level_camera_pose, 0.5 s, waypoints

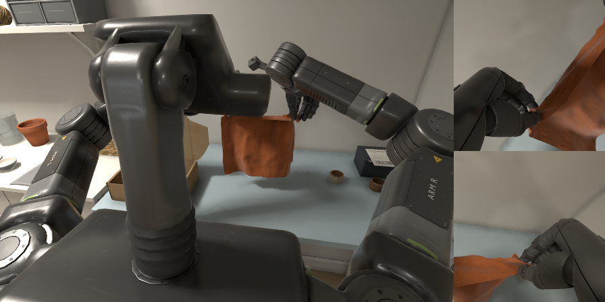R 193 286 691, 5 98 20, 67 -18 72, 0, tips 16 40 125, 22 53 126, 3 48 126, -13 47 122, -27 49 110. L -1 287 734, 5 98 20, -53 20 -83, 0, tips 17 -44 124, 21 -58 125, 4 -51 126, -12 -48 122, -27 -51 110. Base. Camera 567, -2 50 86, 100 4 0
R548572423505598520567482572000t500500500i500500500m500500500r500500500l500500500 L500572433505598520447520417000t500500500i500500500m500500500r500500500l500500500 B500500500

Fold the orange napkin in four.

R554578445508591540565465567000t500517494i499490496m501495498 L503579456508591540449538423000t499486494i499507497m501506497l500499500
